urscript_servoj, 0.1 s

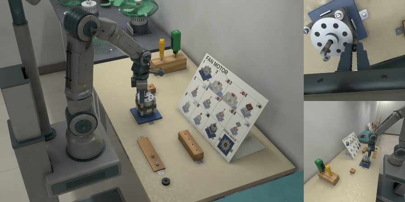R joints 6 2 27 135 -1 43 41, 360 111 118, 0 1 -100, -34 -94 -1, 8. Torso joints 402. Base. Camera -139 -1171 1112, 32 74 -59, 92 -40 -1
servoj([0.1133, 0.0416, 0.4745, 2.3519, -0.0216, 0.7493, 0.7194])
rq_move(237)
set_torso([0.402])
set_base([0.000, 0.000, 0.0000])

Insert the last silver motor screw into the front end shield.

servoj([0.1109, 0.0500, 0.4749, 2.3559, -0.0280, 0.7377, 0.7269])
rq_move(255)
set_base([0.000, 0.000, -0.0001])
